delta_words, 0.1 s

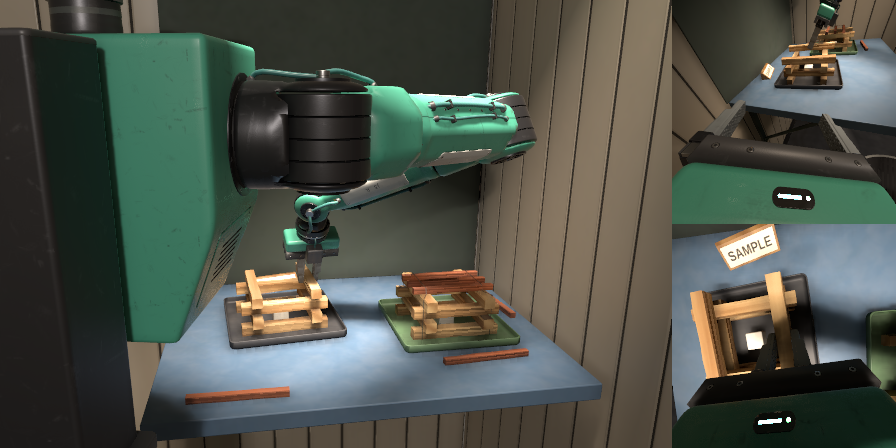R -61 411 1134, -10 91 41, 97 -1 25, 21. L -474 398 1029, 83 24 50, 43 30 -85, 110. Base. Camera 510, 0 25 97, 100 0 0

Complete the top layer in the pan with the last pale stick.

R right 1 down 10 tipaway 0 close 21 L right 1 tipaway 0 B500500500
